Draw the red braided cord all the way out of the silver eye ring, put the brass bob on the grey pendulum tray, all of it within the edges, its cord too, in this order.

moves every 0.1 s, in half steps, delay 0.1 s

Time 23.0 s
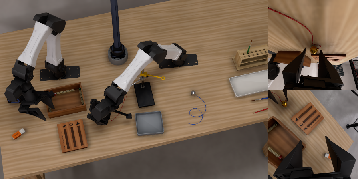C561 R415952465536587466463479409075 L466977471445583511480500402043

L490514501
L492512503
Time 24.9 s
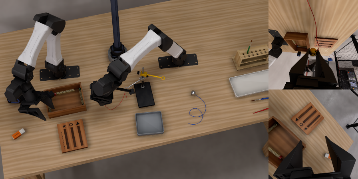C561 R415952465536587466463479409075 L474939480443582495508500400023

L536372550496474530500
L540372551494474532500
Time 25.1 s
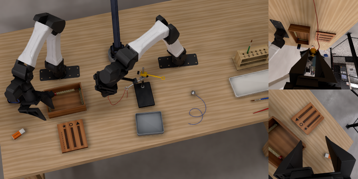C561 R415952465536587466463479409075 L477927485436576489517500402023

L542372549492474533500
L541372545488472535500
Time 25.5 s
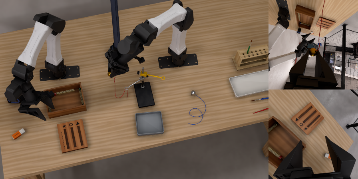C561 R415952465536587466463479409075 L484906493426562474533500406023

L536364534484472533500
L530362528482472533500
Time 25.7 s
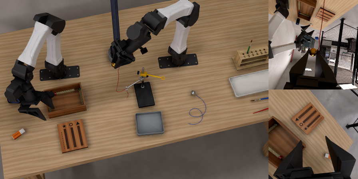C561 R415952465536587466463479409075 L489891497422550462544500410023

L526360524480472533500
L521358519476474534500
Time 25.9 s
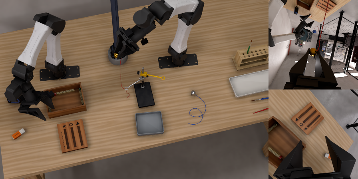C561 R415952465536587466463479409075 L492879499422539452552501415023

L517356513474474534500
L514362505472478534500
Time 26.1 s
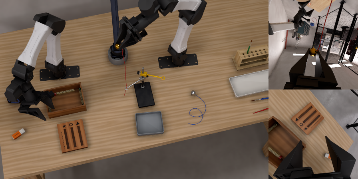C561 R415952465536587466463479409075 L493866500422527443559500420023

L516372495470482534500
L523394478472484532500
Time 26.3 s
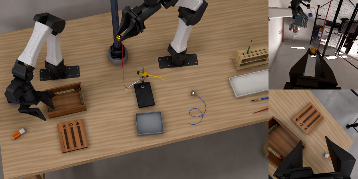C561 R415952465536587466463479409075 L494854500424514436564500423023

L532420464478482524500
L541446451483480515500
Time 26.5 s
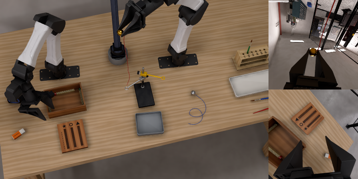C561 R415952465536587466463479409075 L497847497427504432568501427023

L554464440489476509500
L559480432492474503500
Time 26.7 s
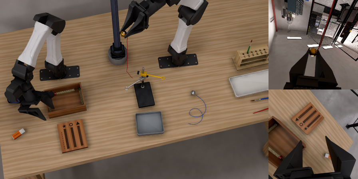C561 R415952465536587466463479409075 L501845491433501426574501433023

L561492428496474500500
L559508428502476498500
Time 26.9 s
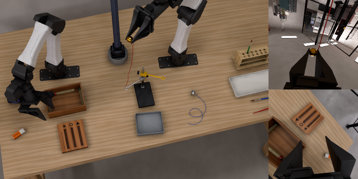C561 R415952465536587466463479409075 L507845483440501420580500440023

L557522430508476493500
L552536436511476491500
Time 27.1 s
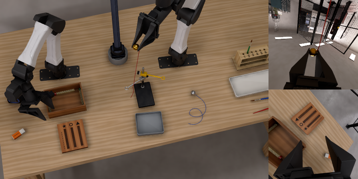C561 R415952465536587466463479409075 L513849476447506415585500447023

L544544443516478493500
L539540453514482495500
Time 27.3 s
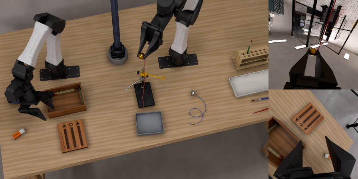C561 R415952465536587466463479409075 L517854470455513412589500454023

L531532460512486495500
L520518475506492498500
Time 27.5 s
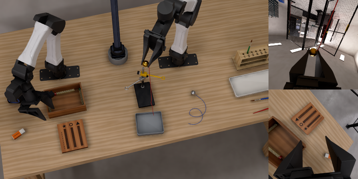C561 R415952465536587466463479409075 L521858466460519410591499459023

L509506485502496500500
L504496496498498502500
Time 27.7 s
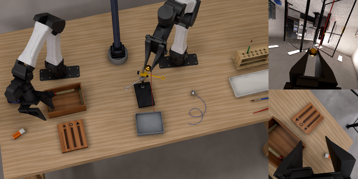C561 R415952465536587466463479409075 L522860465462521410592499461023

hold
hold
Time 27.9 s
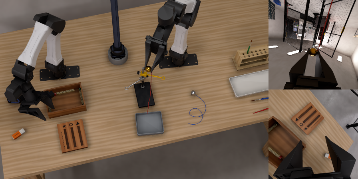C561 R415952465536587466463479409075 L522860465462521410592499461023

hold
hold
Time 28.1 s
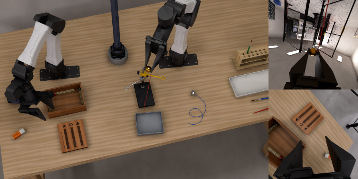C561 R415952465536587466463479409075 L522861465462521410592499461023

hold
hold
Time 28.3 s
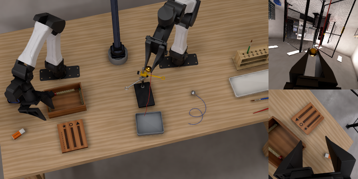C561 R415952465536587466463479409075 L522861465462521410592499461023

hold
hold
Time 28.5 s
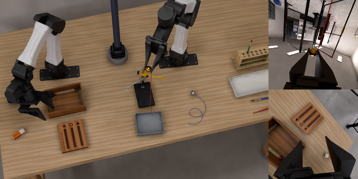C561 R415952465536587466463479409075 L522861465462521410592499461023

hold
hold
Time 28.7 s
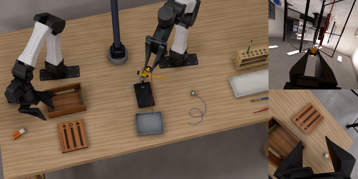C561 R415952465536587466463479409075 L522861465462521410592499461023

hold
L502504498500502500500
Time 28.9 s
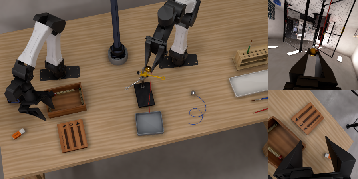C561 R415952465536587466463479409075 L522861465462521410592499461023

L502520498506504498500
L502542500512510495500
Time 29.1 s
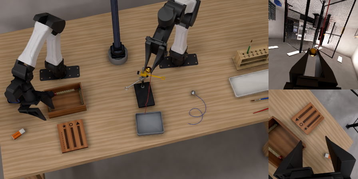C561 R415952465536587466463479409075 L522863464461525411591499459023

L500554504516516493500
L497560510516518493500
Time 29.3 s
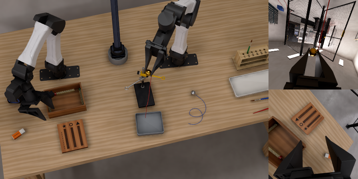C561 R415952465536587466463479409075 L522870465457532415589500455023

L489556515514516493500
L479554510512516493500
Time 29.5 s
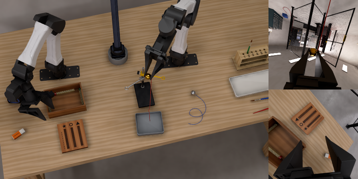C561 R415952465536587466463479409075 L521877466453538420586500450023

L475552494512516493500
L486552477509516491500
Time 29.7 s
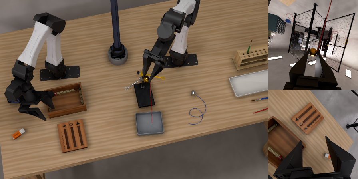C561 R415952465536587466463479409075 L519883466451544425584500445023

L504554466509516491500
L524558472511516491500
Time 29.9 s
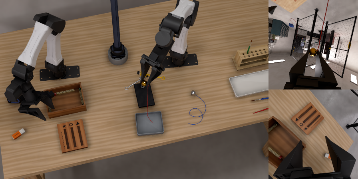C561 R415952465536587466463479409075 L519889463448549430581500441023

L537558491511516491500
L531558520511516489500
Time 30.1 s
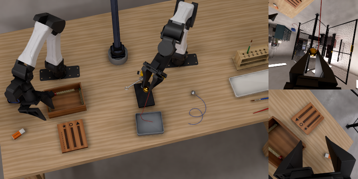C561 R415952465536587466463479409075 L523895462447554435578500437023

L515556539509518489500
L487554539509518489500
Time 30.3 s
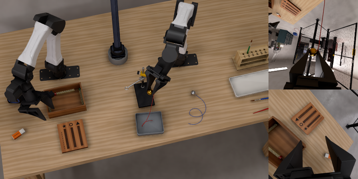C561 R415952465536587466463479409075 L524902466446560441574500432023

L464552525509516489500
L454552499509516489500
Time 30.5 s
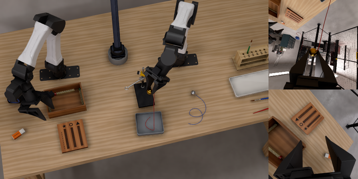C561 R415952465536587466463479409075 L521908469445564446570500429023

L462558475509516489500
L487562459509516487500
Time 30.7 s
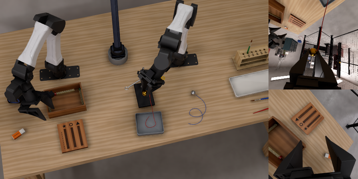C561 R415952465536587466463479409075 L518912468445567451567501426023

L513560461507516487500
L529556484505518488500
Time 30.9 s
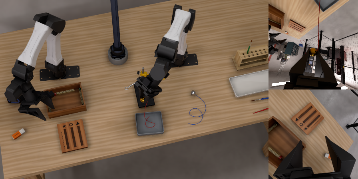C561 R415952465536587466463479409075 L518919464446572457563501422023

L537554509505516488500
L520556531507514487500
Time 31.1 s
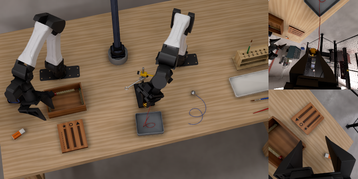C561 R415952465536587466463479409075 L522927464448577463558500418023

L497554538509510487500
L478554528507506487500
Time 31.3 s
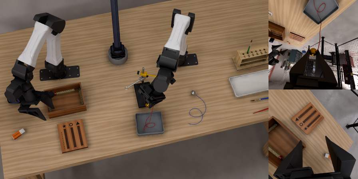C561 R415952465536587466463479409075 L523931467449580467555500416023

L461554511505504488500
L463556487505502490500
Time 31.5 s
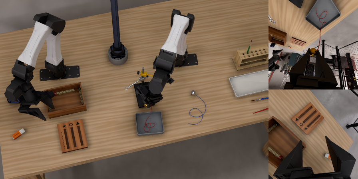C561 R415952465536587466463479409075 L519938470454584471553500415023

L478560467505500490500
L504564466
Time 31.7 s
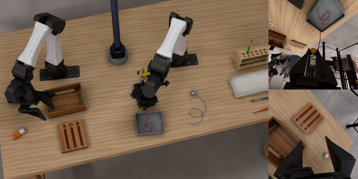C561 R415952465536587466463479409075 L517944467457586474553501415023

L524562474
L526558496
